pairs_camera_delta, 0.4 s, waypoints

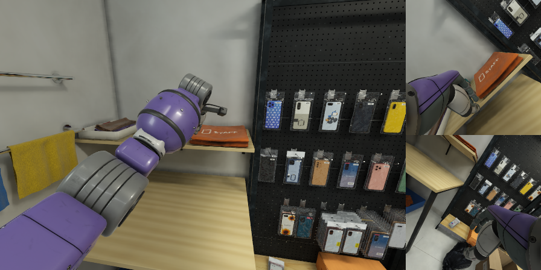R 371 467 247, 5 87 50, 17 -50 85, 44, tips 15 17 124, 24 76 125, 7 76 125, -10 40 66. L -23 -21 642, -19 75 63, -19 60 -78, 4, tips 15 -37 124, 21 -57 126, 4 -56 125, -12 -57 122. Base. Head 10 15. Camera 1398, 0 -97 -26

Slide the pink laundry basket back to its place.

R: position x=+0 y=+0 z=+1 grip=+1 thumb thumb_x=+0 thumb_y=+0 thumb_z=+0 index index_x=+1 index_y=+1 index_z=+0 middle middle_x=+0 middle_y=+0 middle_z=+0 ring ring_x=+0 ring_y=+0 ring_z=+0 | L: position x=+0 y=+0 z=+1 grip=-1 thumb thumb_x=+0 thumb_y=-1 thumb_z=+0 index index_x=+0 index_y=+0 index_z=-1 ring ring_x=+0 ring_y=+0 ring_z=+0 | base forward=-36 left=-42 turn_left=+0.0
